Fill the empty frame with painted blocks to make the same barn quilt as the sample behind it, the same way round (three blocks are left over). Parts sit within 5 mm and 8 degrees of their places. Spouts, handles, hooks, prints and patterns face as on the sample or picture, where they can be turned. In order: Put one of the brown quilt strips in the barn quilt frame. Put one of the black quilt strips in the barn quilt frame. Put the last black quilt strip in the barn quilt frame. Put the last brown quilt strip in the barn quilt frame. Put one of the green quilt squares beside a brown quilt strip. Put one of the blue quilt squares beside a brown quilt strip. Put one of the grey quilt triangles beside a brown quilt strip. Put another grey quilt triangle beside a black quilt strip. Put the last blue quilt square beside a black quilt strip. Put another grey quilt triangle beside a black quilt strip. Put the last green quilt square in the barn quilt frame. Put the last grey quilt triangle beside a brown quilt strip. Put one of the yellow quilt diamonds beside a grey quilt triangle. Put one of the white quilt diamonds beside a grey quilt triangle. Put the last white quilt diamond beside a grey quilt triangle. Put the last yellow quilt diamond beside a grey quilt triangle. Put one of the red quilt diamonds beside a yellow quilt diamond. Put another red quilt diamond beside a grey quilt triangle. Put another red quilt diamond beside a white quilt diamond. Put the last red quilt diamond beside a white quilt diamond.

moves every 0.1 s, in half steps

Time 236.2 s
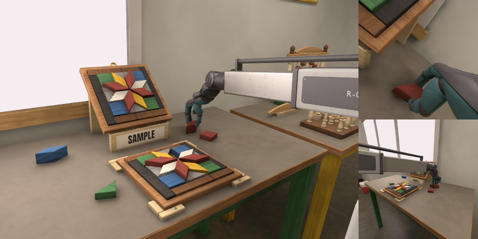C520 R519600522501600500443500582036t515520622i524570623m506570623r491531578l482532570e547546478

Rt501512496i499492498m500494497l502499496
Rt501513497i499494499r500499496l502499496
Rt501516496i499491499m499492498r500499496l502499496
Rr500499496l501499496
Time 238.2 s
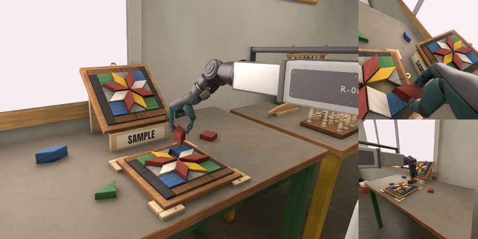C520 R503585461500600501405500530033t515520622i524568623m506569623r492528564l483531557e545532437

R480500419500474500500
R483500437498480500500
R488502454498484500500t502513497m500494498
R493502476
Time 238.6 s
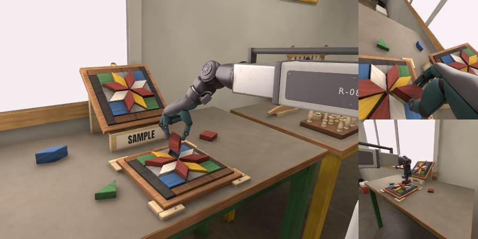C520 R500585448500600501401500517033t515520622i524568623m506569623r492528564l483531557e542532427

Rt502514497
Rt501515496
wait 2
Rt501514497
hold
R502498504
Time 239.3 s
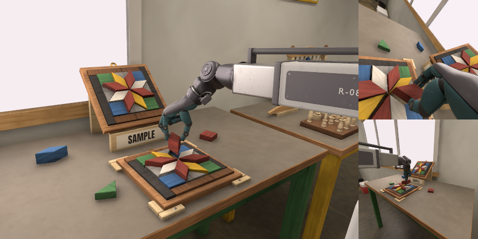C520 R500585448500600500401500517033t515520622i524568623m507569623r492528564l483531557e542532427

hold
Rt502515496i499491498
hold
hold
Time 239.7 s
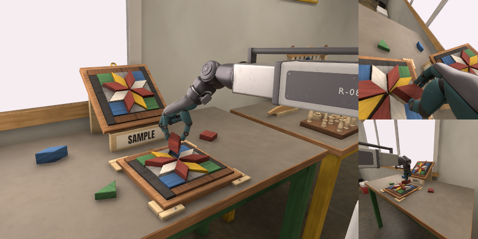C520 R500585448500600500401500517033t515520622i524568623m507569623r492528564l483531557e542532427

R502508500498500502500
R502516500498502502500
R502524502
R500528502
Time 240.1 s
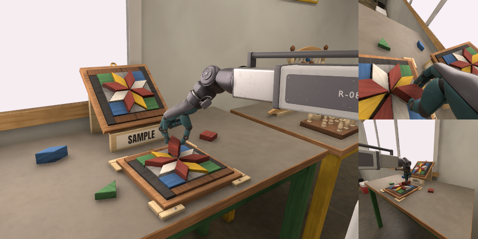C520 R500589448499600499402500518033t515520622i524568623m507569623r492528564l483531557e543535427

R500530502
R502528502
R502524502
R502518502
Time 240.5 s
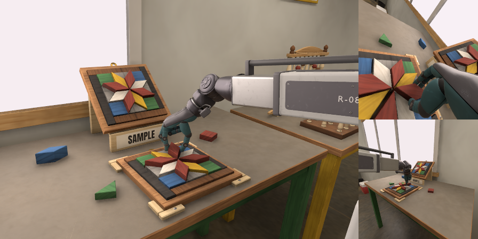C520 R500595448499600499402500517033t515520622i524568623m507569623r492528564l483531557e543540427

R500510502
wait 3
Rt501508498i499495499m500497499r500500499
R502502502t500499500i500499500m500499500r500500501
Ri500501500m500501500r499500500
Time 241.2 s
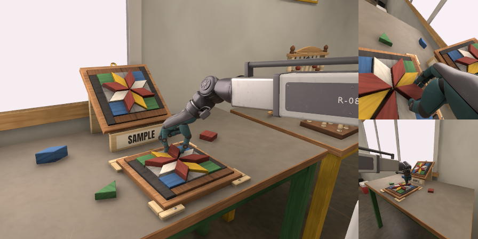C520 R500596448499600500402500517035t515519621i524569623m507569623r492528565l483531557e542541427

Rm500501500r500500499
Rt500499500i500501500m500501500r500500499
Ri500501500m500501500
R502498502t500494500i500505500m500505500r500500501
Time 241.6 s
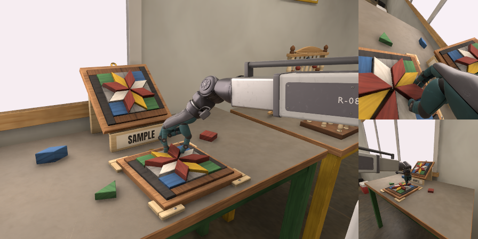C520 R500596448500600500402500517037t515519621i524571623m507571623r492528565l483531557e542541427

R502494502t500490501i500511500m500510500r500500504l500500502
R502476502t500489501i500513500m500512500r499502509l500500509
R506456500t500490500i500512499m500512499l500500506
R520444499t500491500i500510499m500511500r500501504l500501506
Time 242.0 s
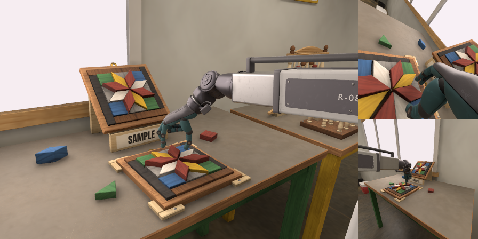C520 R500591448500600500402500517062t516507622i524584623m507584623r491530573l483531563e543537427

R540442498t499490500i500510499m499511500r500501503
R562442495t500490500i500510498m499511500r500501503
R578442495t500489500i500510498m500511500r500501503l500500502
R582448494500500498500i500509497m500510500l499501505
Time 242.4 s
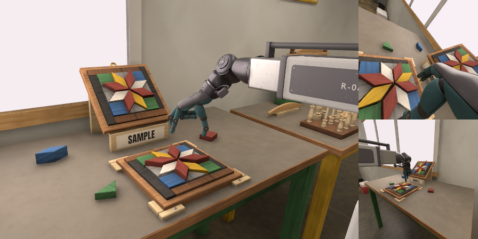C520 R512578447499600500402499518088t515494622i524597621m506598623r491531577l483532566e554526425

R578454495m500507500
R562464495r500500501l500501503
R546476498
R524488501
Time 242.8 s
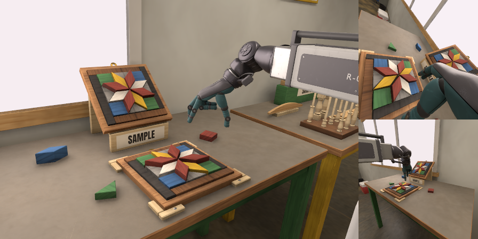C520 R526570445500600500402500518093t515490622i524603619m506605623r492531578l482532570e566520422

R508496502
hold
hold
hold
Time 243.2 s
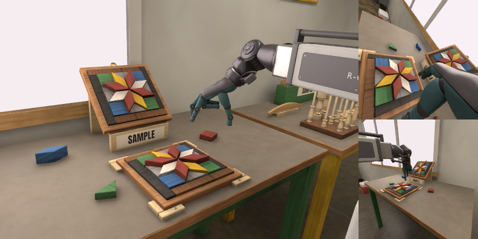C520 R527569445500600500402500518093t515490622i524603619m506605623r492531578l482532570e566519422

hold
hold
hold
hold
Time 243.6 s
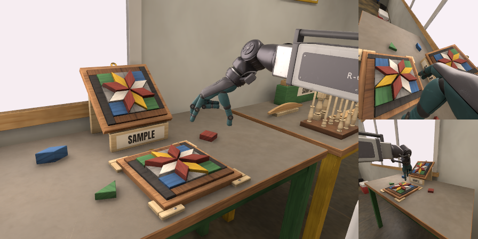C520 R527569445500600500402500518093t515490622i524603619m506605623r492531578l482532570e566519422

done
